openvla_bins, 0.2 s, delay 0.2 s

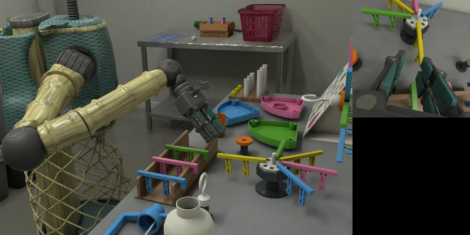R 113 44 1209, 59 79 -17, -63 31 -72, 30. Camera 615, -5 -93 -36

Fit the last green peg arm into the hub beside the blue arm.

106 133 134 127 113 122 69
